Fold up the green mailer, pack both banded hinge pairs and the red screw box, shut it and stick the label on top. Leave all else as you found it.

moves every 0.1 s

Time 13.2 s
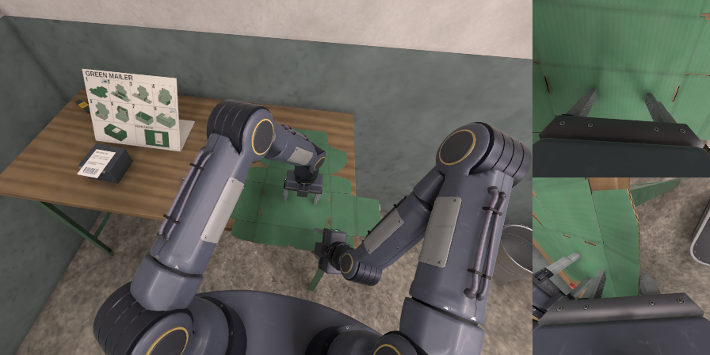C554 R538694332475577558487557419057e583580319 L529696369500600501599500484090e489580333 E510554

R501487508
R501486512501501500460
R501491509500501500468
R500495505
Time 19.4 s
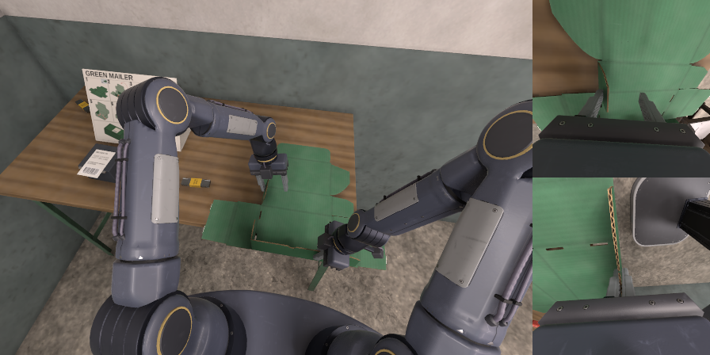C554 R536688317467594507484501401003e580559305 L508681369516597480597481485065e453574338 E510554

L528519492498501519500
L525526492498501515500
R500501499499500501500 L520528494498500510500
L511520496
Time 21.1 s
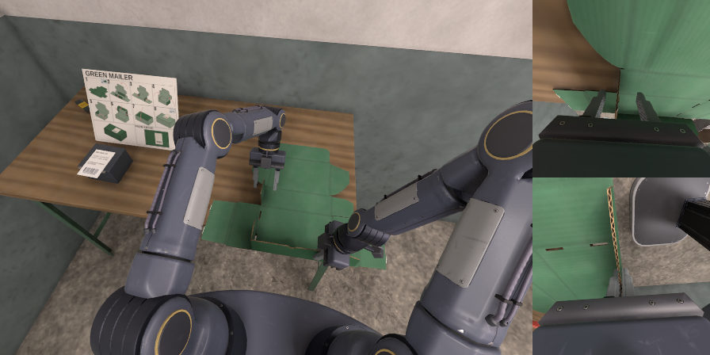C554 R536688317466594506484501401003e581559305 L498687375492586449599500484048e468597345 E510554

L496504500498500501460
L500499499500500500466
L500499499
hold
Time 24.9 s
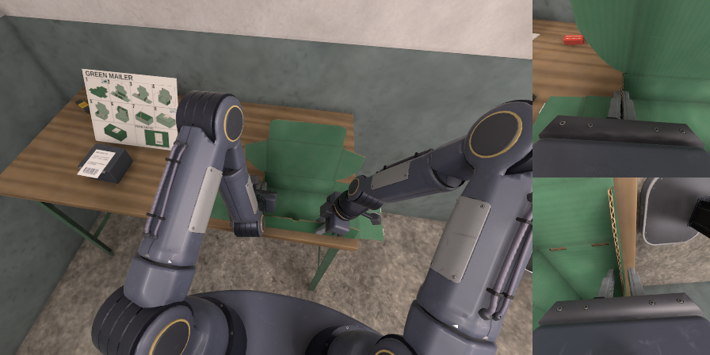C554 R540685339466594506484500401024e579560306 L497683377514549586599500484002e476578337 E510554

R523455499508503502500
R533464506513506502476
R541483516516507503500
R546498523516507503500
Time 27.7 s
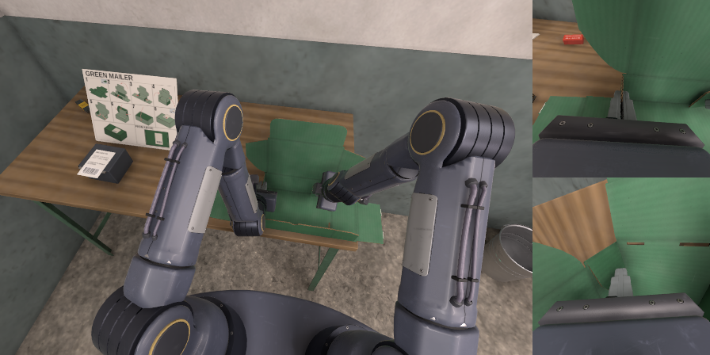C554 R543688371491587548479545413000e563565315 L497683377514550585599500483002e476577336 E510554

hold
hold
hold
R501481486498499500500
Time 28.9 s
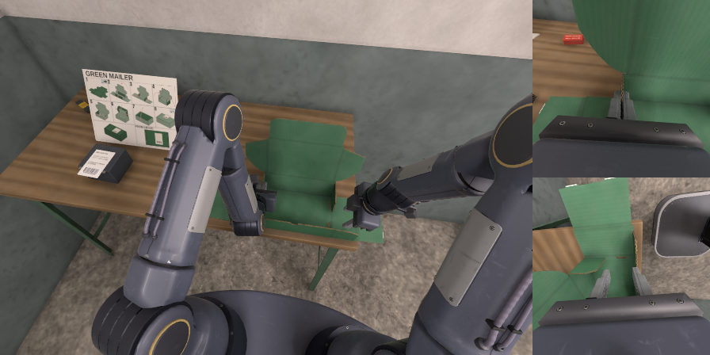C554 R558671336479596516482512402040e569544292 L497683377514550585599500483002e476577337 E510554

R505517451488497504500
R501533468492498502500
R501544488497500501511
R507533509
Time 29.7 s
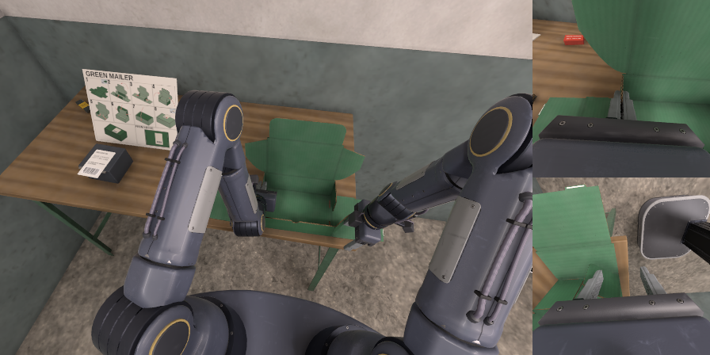C554 R560687332474596505484501401068e574556305 L497683377514550586599500484002e476578337 E510554

R476499523500500500478
R473499515
R468499506500500500460
R465499497500500500460
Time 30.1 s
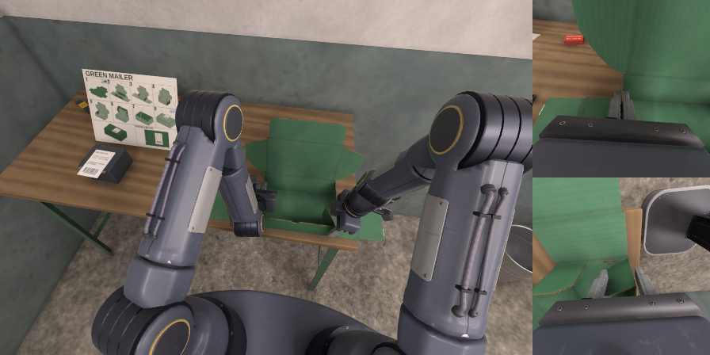C554 R547687340475597504484500401043e564558309 L497683377514550586599500484002e476577337 E510554

R465499492500500500470
R478499494
hold
R500499500501500500497
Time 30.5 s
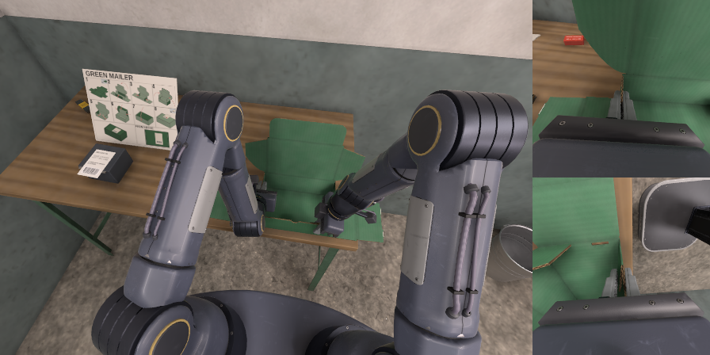C554 R538687338475597504484500401013e558557309 L497683377514549586599500484002e476578337 E510554

hold
hold
R500499499499500500538
hold
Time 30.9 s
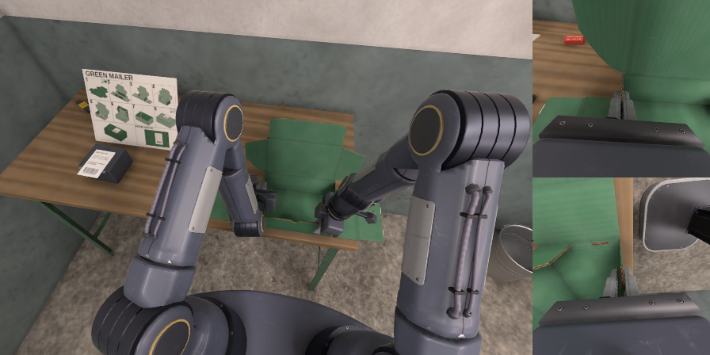C554 R538687338475597505484500401012e558557309 L497683377514549586599500484002e476578337 E510554

hold
hold
hold
hold
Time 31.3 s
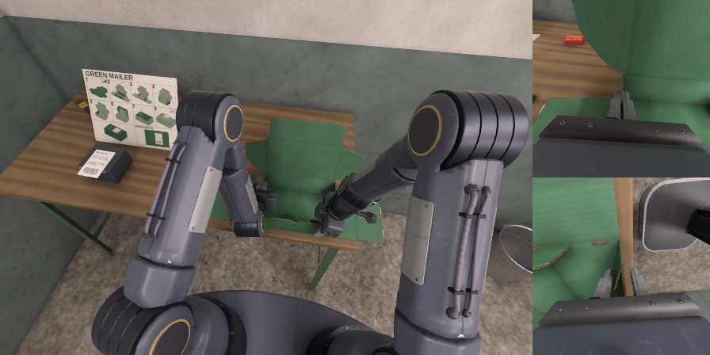C554 R538687338475597504484500401040e558557309 L497683377514549586599500484002e476578337 E510554

hold
hold
R500498500
R502490505
R504479509501500500500
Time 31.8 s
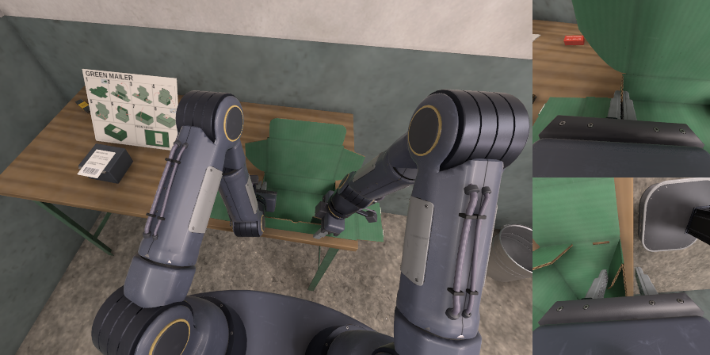C554 R538686339475597504484500401050e557556308 L497683377514549586599500484002e476578337 E510554

R508467506505497500500
R512462500510494499500
R517469498515488497500
R521480498520483495460
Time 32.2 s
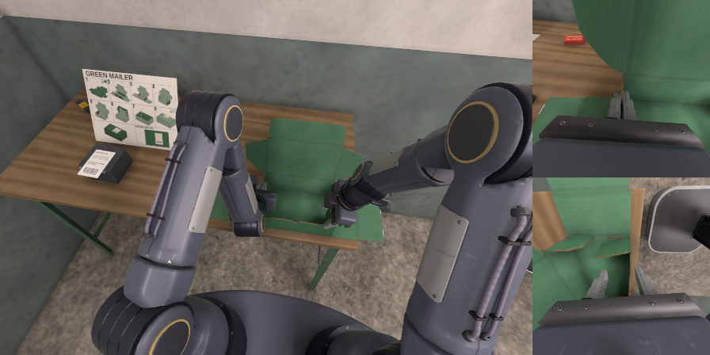C554 R543672341476596515493513401050e562546296 L497683377514549586599500484002e476578337 E510554

R527490499522481494460
R530496498521480494460
R529499499519480494500
R527500499516481494465
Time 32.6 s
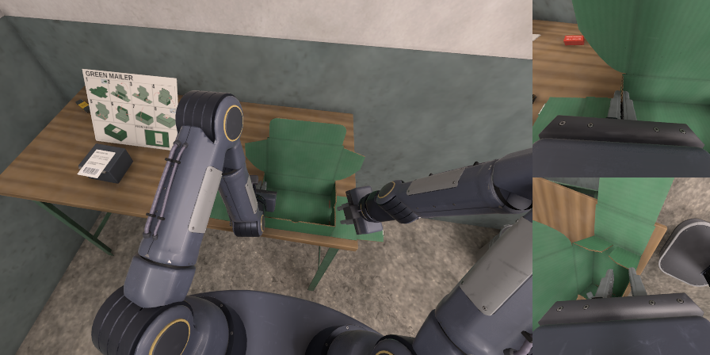C554 R555669341476590536523542412020e585547287 L497683377514549586599500484002e476578337 E510554

R527501498515482495500
R528501498514482495500
R528502498514482495500
R529505499514480495500
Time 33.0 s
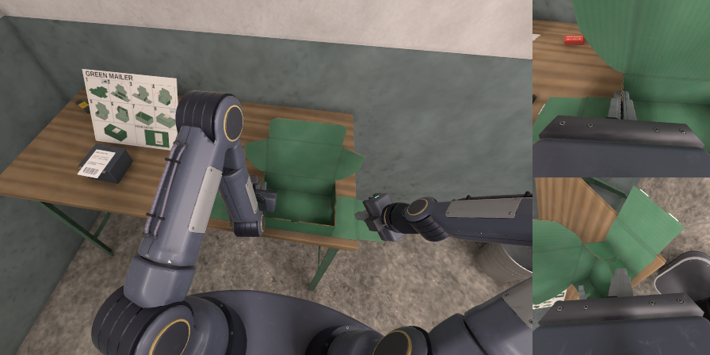C554 R565670341472584547546554430000e607556276 L497683377514549586599500484002e476578337 E510554

R532507499515479495500
R535509499515477494500
R536509498515476494500e541549455
R538510498514476495500e534552456 L500504499498500496500
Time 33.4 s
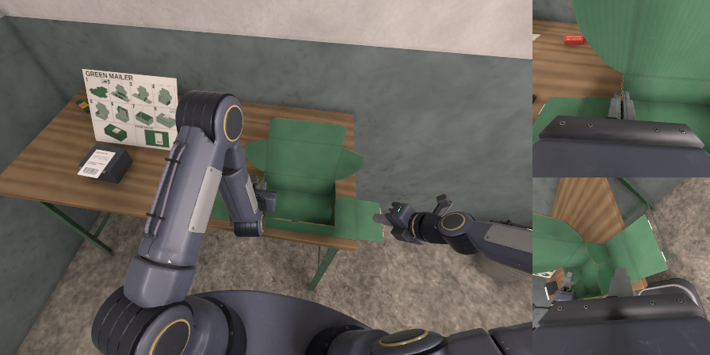C554 R581673341460575553571562467000e627574259 L497683377514549586599500484002e476578337 E510554

R539512498513477496500 L498504499498500493500
R534524499506485498500 L497504500498500490500
R526538500498494499500 L496504500497500490500
R505534503496499500500 L496504500497500490500
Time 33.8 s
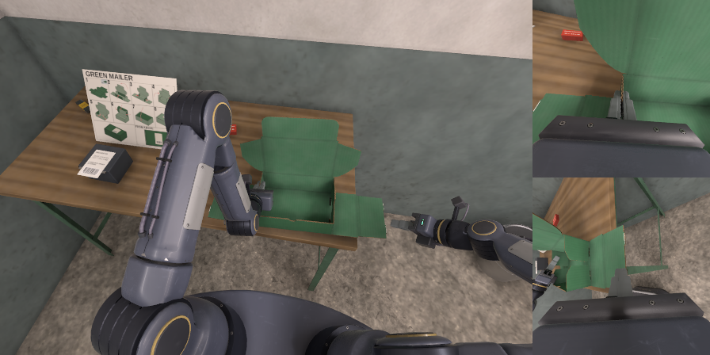C554 R594681341450570551578562490000e635594250 L495683378519549585598491484002e470578339 E510554

R485521505 L496504500498500490500
R474504506 L498504499498500492500
R472492505
R476480505501501499500 L502503499499500502500
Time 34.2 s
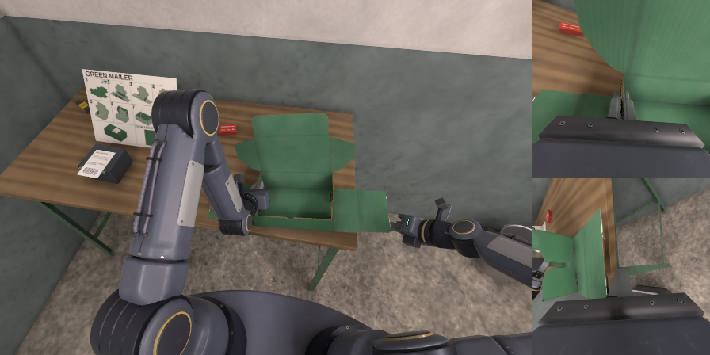C554 R589689343450572549578562489000e635595257 L494683377524548584597480484002e465579340 E510554

R480471506502502499510 L504503499500500506500
R480467509503503499508 L505503498501500508500
R478468512504503499530 L505503498501500508500
R477472516505504498500 L505503498501500509500
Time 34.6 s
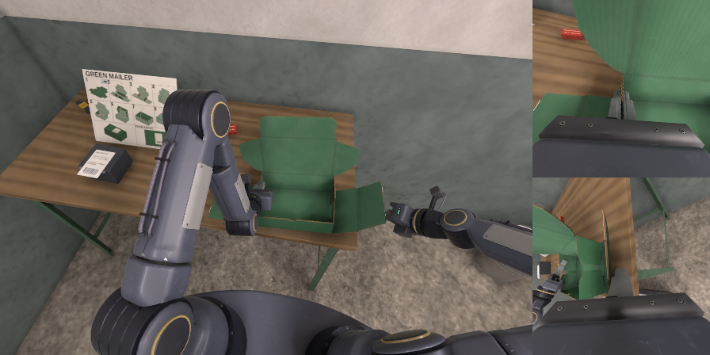C554 R580677346453571553578561488000e631583261 L495683377519549585598490484002e471578338 E510554

R476478520506504497540 L505504498501500509500
R474483523506504496540 L504504499500501506500
R471488524506505494540 L502504499
R469493523506505494540
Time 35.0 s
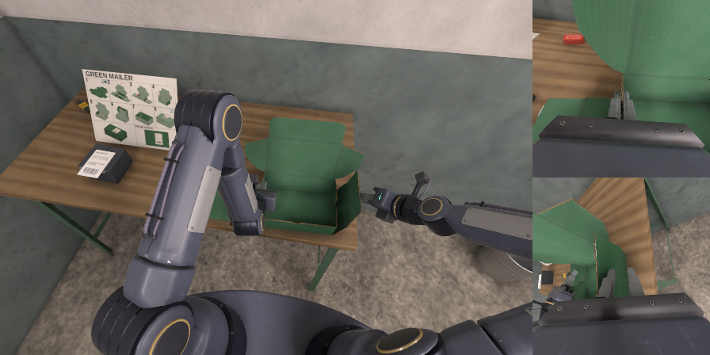C554 R568668356461568562581557488029e622573274 L497683377514550585599500484002e475577337 E510554

R468496521505504494529 L500504499500500500500
R479498513503503496500 L501504499
R491499505502501498500
hold
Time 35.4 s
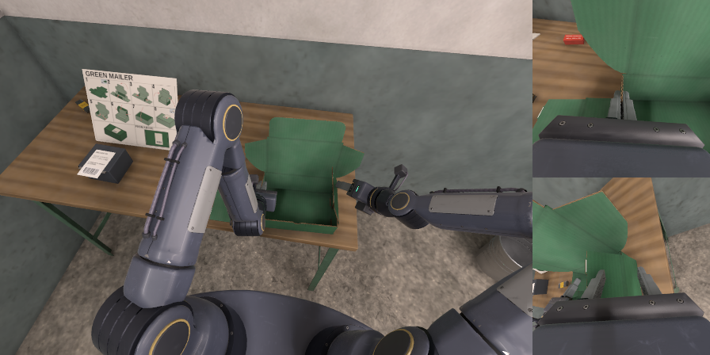C554 R560667362468567567584553487058e613568286 L497683377514550586599500484002e476577337 E510554

hold
hold
R492500505499498497500
R484502510499496493500
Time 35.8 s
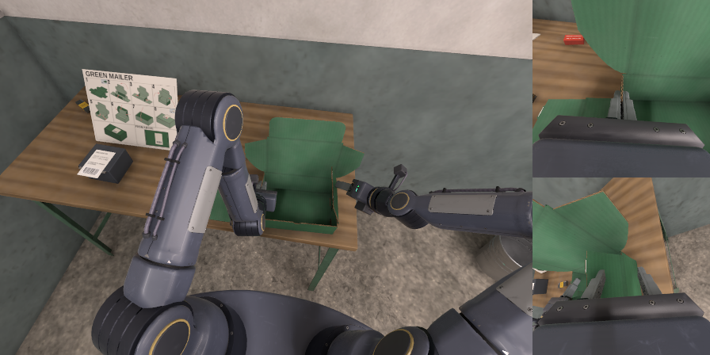C554 R559668363468567567585552488058e611568287 L497683377514550586599500484002e476577337 E510554

R478507510499497489500
R478512506497498487500
R482517504495498484500
R486522505492498482497
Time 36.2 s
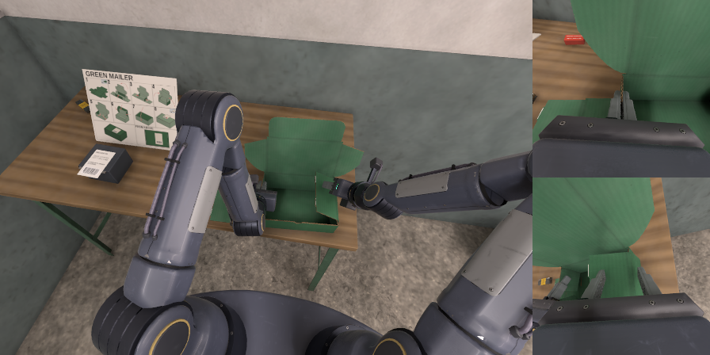C554 R551672366478575563593535490058e592561301 L497683377513550586599500484002e476577337 E510554

R493526505490498482500
R499527504490499482481
R504527502491499485500
R504530502491499488476
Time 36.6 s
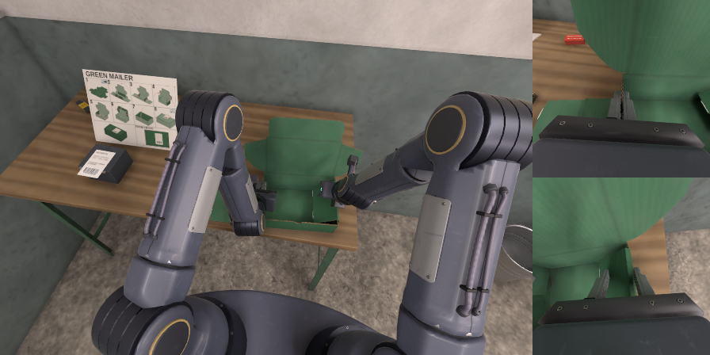C554 R551682368498586552599509489041e562559311 L497683377513550586599500485002e476578337 E510554

R502529501494499492500
R500527500497499495490
R504523498
R506516497498500500490
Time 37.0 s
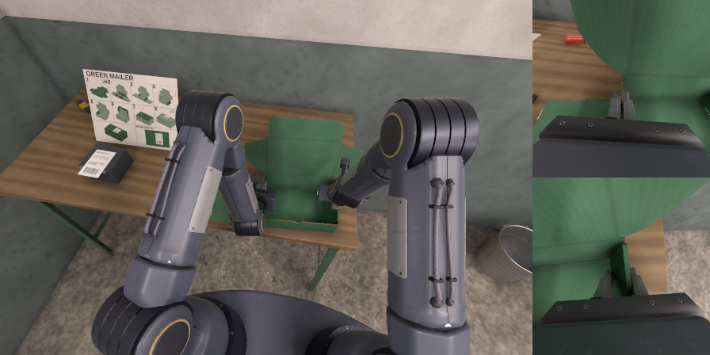C554 R553689369505587548599500490031e554564315 L497683378513550586599500484002e476578338 E510554

R505512497498501499490
R504509497498501499490 L502504499
R503506497499501499490
R503503497499501499490
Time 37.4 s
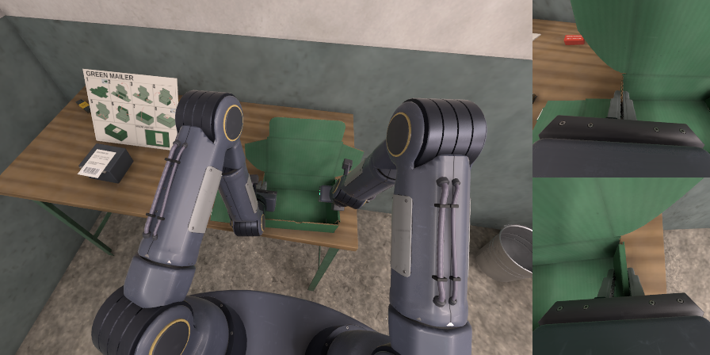C554 R554690368504588548599501490022e556564315 L497683377514549586599500484002e476578337 E510554

R503499497499501498490
R502497497499501498490
R501497499500501498490
R501498499500500499491
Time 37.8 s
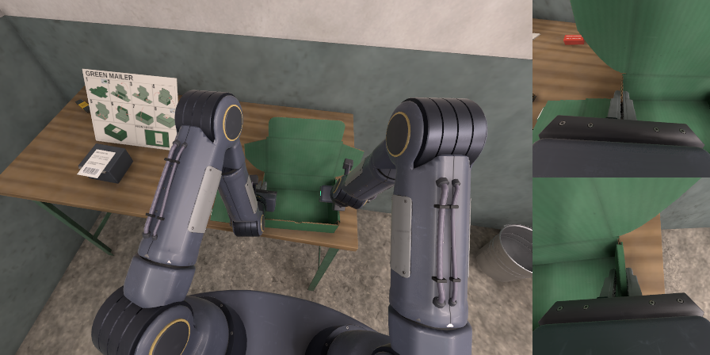C554 R555689368504588547599501489017e554564314 L497683377514549586599500484002e476578337 E510554

R501499499500500499492
R500499499500501499492
R500499499500501499492
hold
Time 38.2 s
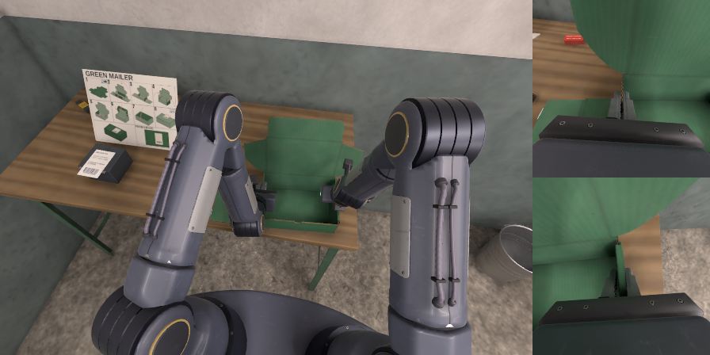C554 R555689368505588547599500489014e554563314 L497683377514549586599500484002e476578337 E510554

hold
hold
hold
hold
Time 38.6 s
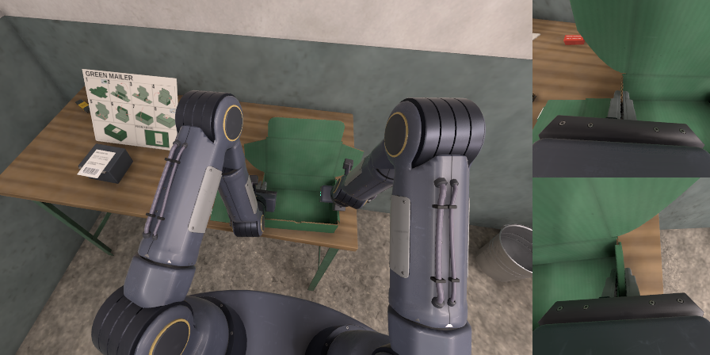C554 R555689367505588547599500489013e554563314 L497683377514549586599500484002e476578337 E510554

hold
R491503501500500500528
R484506502
R485504502
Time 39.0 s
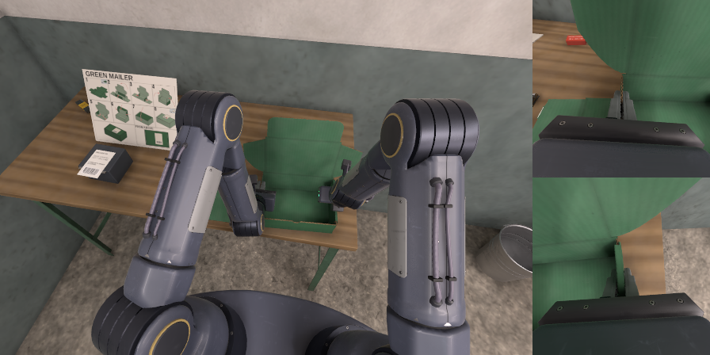C554 R553690368505588547599500489011e552564315 L495683377512549586599501486002e476578337 E510554

R489502501
hold
R497502500500501500503
R502502499
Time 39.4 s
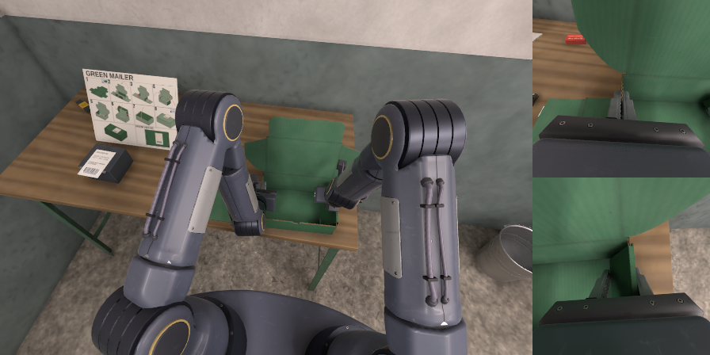C554 R551691368505588547599500489041e550565315 L497683377513550586599500485002e476577336 E510554

R506503499500500500481
R508502499
R508501498
R506501499
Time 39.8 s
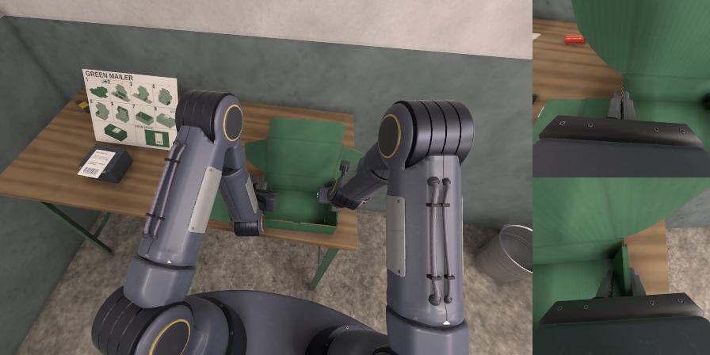C554 R553692368505588547599501489025e553565316 L497683377514550586599500484002e476577337 E510554

R504501499
hold
R502501499500500499490
R502500499500500499490
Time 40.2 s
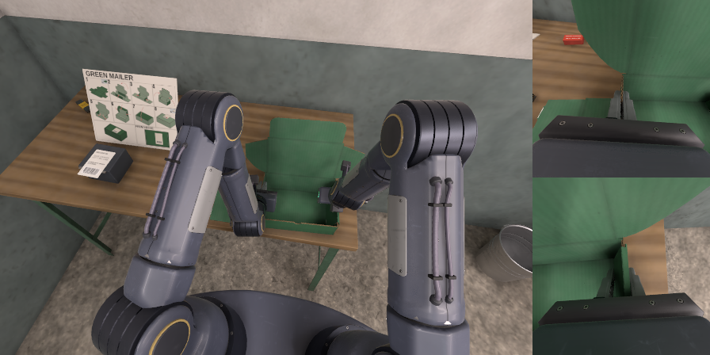C554 R554692368505588547599500489024e554565316 L497683377514550586599500484002e476578337 E510554

R502500499500500500490
hold
R500500499501500499490
R500498499501500499491
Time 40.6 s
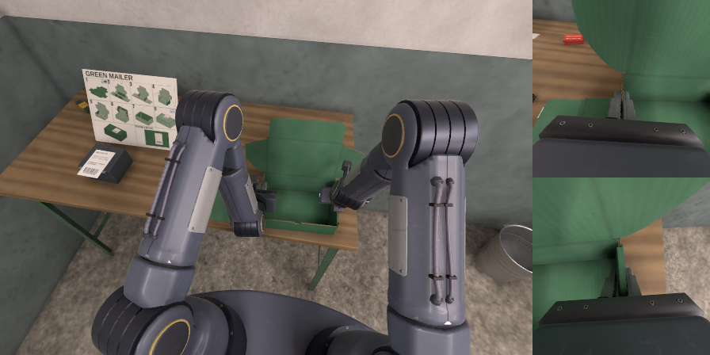C554 R555692368505589546599500489015e554565316 L497683377514550586599500484002e476578337 E510554

R500495499501500500493
R499492500501500500494
R498492500501500500495
R498493500501499500495
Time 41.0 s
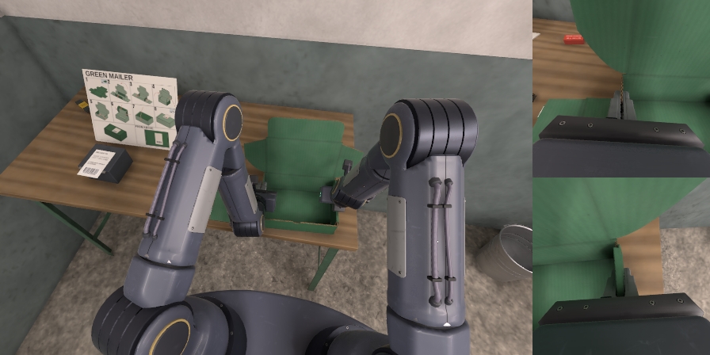C554 R555690367506588546599499488009e552564315 L497683377514549586599499484002e476578337 E510554

R498495500501499501495
hold
hold
R498505500501499503509 L502504499499501501509
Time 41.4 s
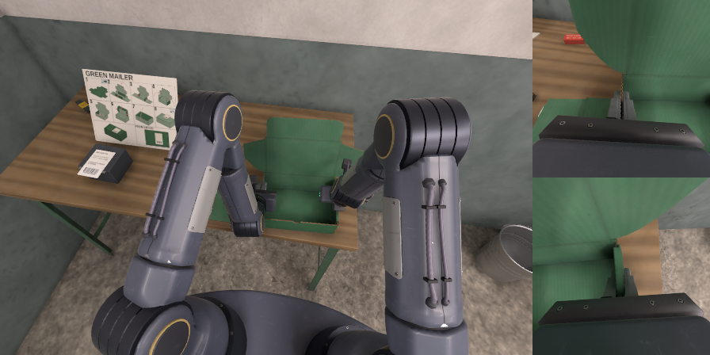C554 R555690367508588546599497489009e550564314 L497683377514549586599499484002e476578337 E510554

R498512500
R498513499
R499511499500500500509
R499514499500500500509
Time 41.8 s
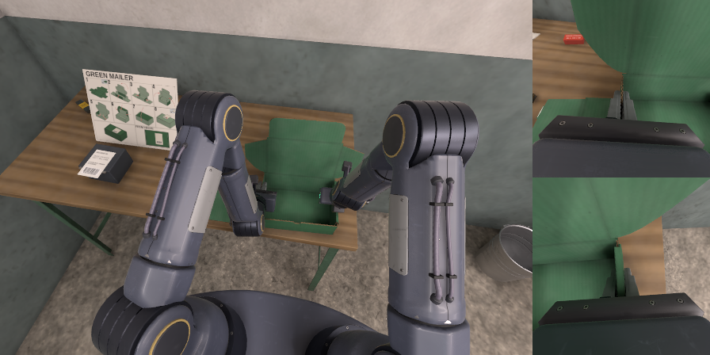C554 R555693368505588546599500489011e555566317 L497683377514550585599500484003e476578337 E510554

R499515499 L502503500500500500519
R499516500
R499516500
R499516500
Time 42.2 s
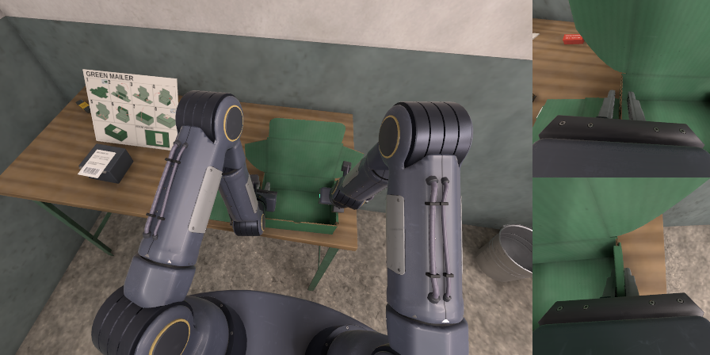C554 R555694368505589545599500489011e554567318 L497684378514550585599500484022e476578338 E510554

R499517500 L501500497
L498486483498500499500
R499515500 L494472466496500498497
R499510501 L485468459493499498500
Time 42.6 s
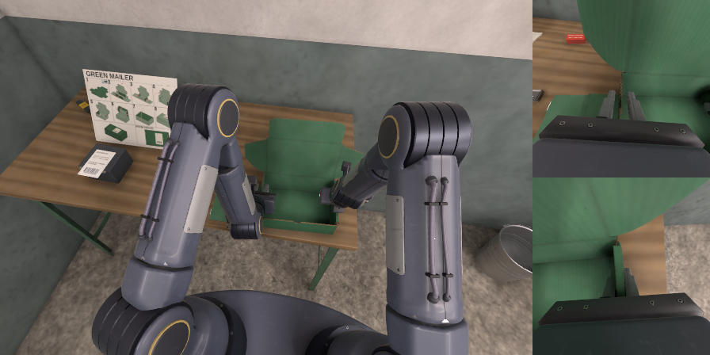C554 R555694368505590544599500489011e554567318 L496677370515552584599499483022e474571334 E510554

R499505501 L476476458490499498500
R499501501 L467485457488499497497
R499498501 L461492458488499497500
R500499500 L456499462488498497497
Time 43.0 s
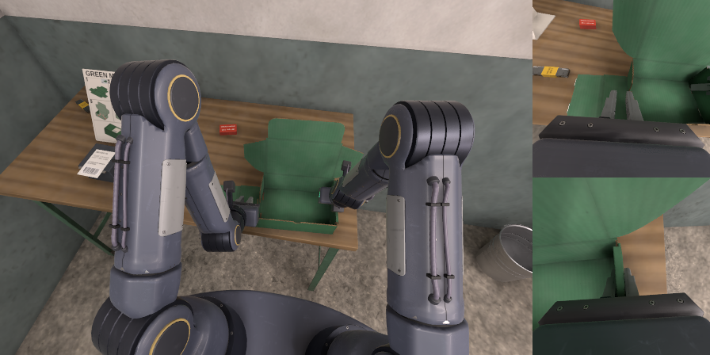C554 R555692368505589545599500489010e553566316 L483670352516564575599493485016e461557326 E510554

L454507467488498497500
L452519477489499497497
L453530486491499498500
L463541495494500499497
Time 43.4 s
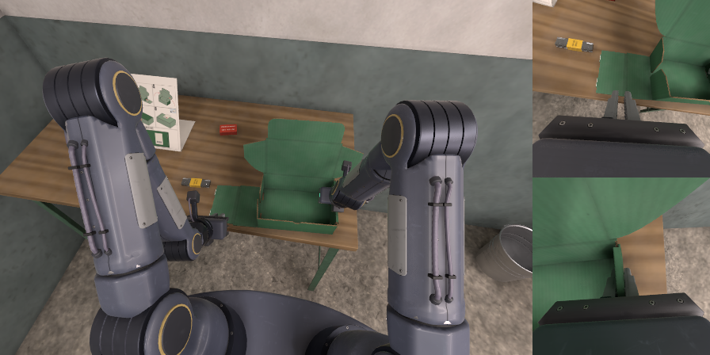C554 R555692368505588546599500489010e554566316 L466675342517573566598487488010e440560327 E510554

L477544501
L490529502500500500497
hold
L500500499
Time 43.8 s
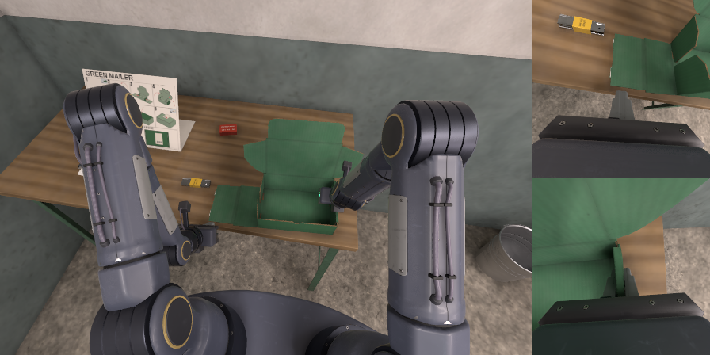C554 R555692368505588547599500489010e555566316 L457690342518576563598486489000e434575335 E510554

hold
R501502498500500500490
R501502498501500504500 L499499498
R502502498501500507500 L499499497500499500500
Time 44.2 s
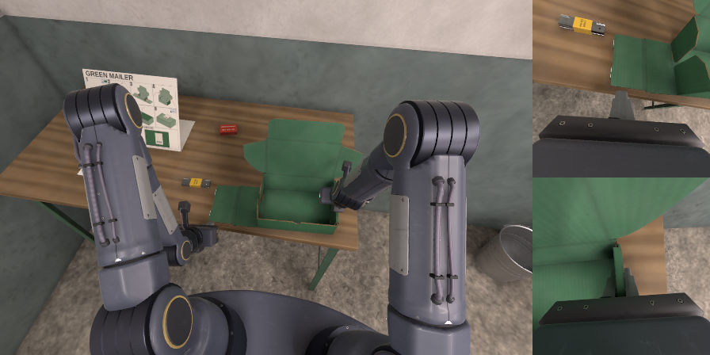C554 R555692368503588547599502489010e557566316 L457690342518576563598486489000e434575335 E510554

R502502497501500509500 L500500500
R502502498501501510500 L501502505
R502503498501501510500 L502503514
R503502498501501509500 L503503521
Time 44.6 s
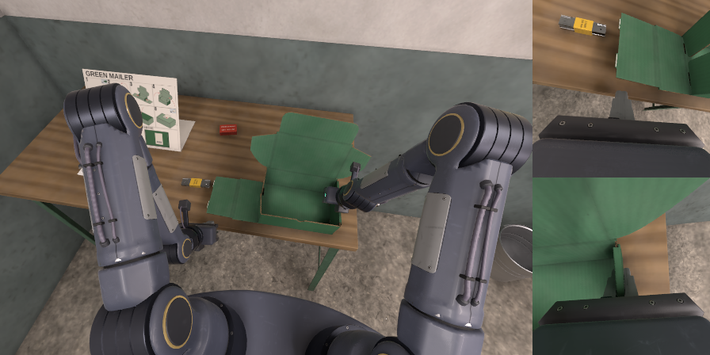C554 R555692368491587548598515489009e574568315 L457690344517576563599486490000e434574335 E510554

R502502498501500506500 L503499524
L505492521500500499500
R500503498500500497500 L516483511499500493500
R500503498499500492500 L528476503498500486510
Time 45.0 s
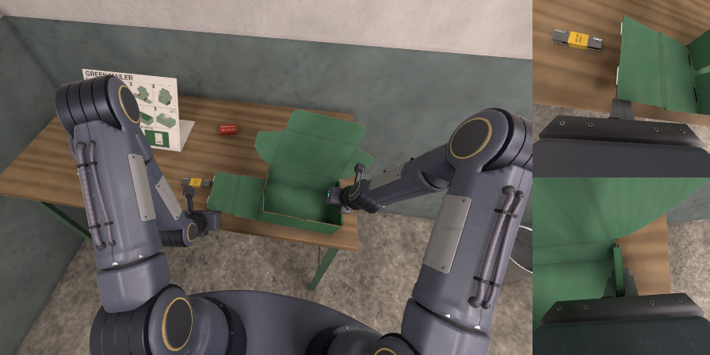C554 R555692368488587548598519489009e578569314 L460687353520575563598482490000e435568331 E510554

R499503498499500490500 L534474501498500483500
R499503498499500490500 L533475506497501483536
R499503498499499491500 L532476514496502483500
R499502498499499491500 L529477522496501484539
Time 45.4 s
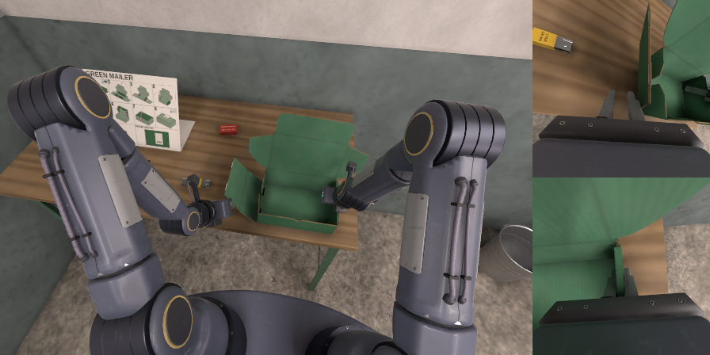C554 R555692368501588547599506488009e561566316 L474677356539571559590458491028e429561324 E510554

R499502498499499494500 L526478526497501489500
R500502498500499497500 L524480529499501494515
R501502498 L527482528500500497500
L529486523500500498500
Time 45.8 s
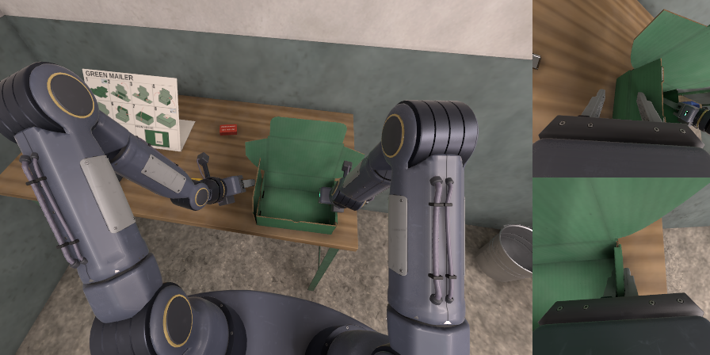C554 R555692368505588547599500488009e554566316 L485669368547567557585448491058e429558320 E510554

L520492513
hold
hold
hold
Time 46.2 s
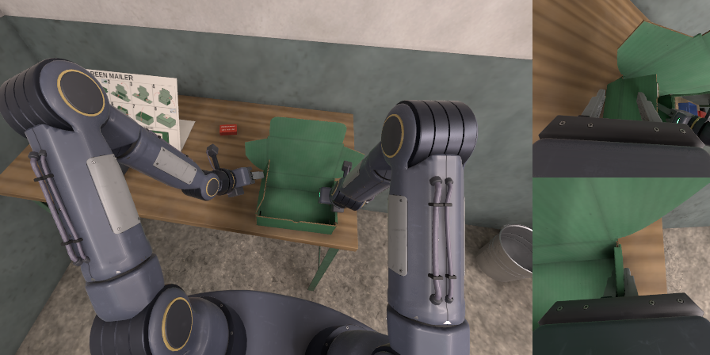C554 R555692368505588547599500488009e554566316 L490667372548567557584447491058e432557321 E510554

hold
hold
L501500499
L502500499
hold
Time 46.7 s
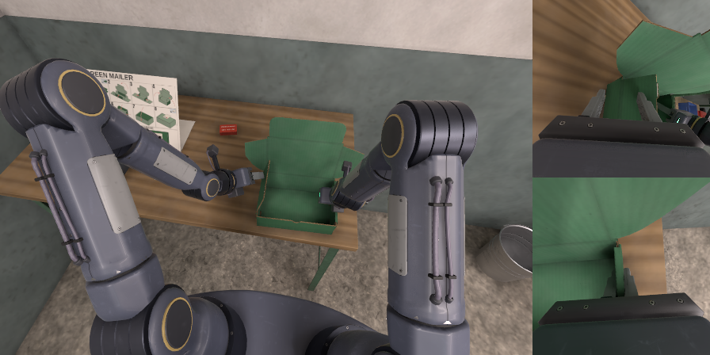C554 R555692368505588547599500489009e554566316 L490667371548567557584447491058e432557321 E510554

L501499499
hold
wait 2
L511501498501500504500
L521504497501500508500
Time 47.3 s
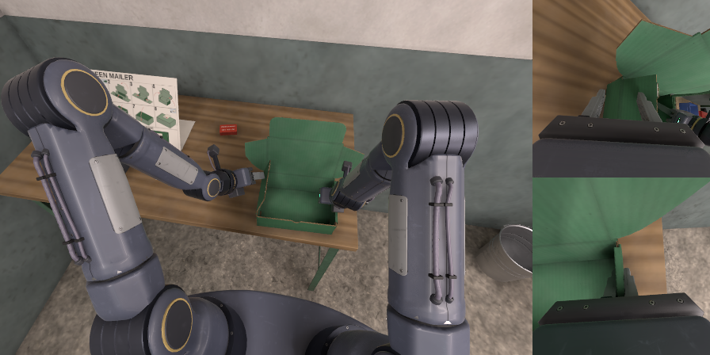C554 R555692368505588547599500489009e555566316 L490667371547567557585448491058e435557322 E510554

L524509497501500511500
L521513498500500514503
L516518500498501517500
L512521502496502518497
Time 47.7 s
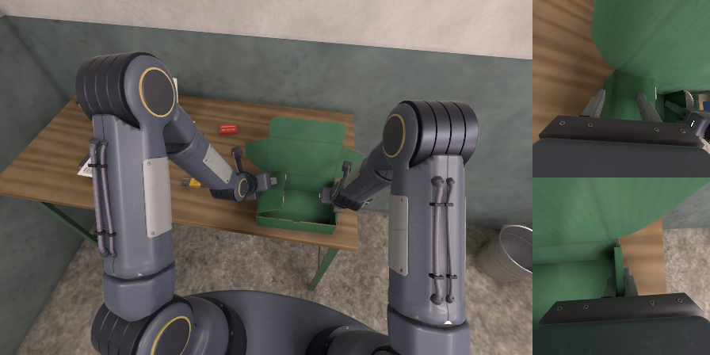C554 R555692368505588547599500489009e554566316 L499673371533576556594466490058e459554323 E510554

L506525503495502519500
L501526503495501518481
L497526503495501516500
L494527502495501513468
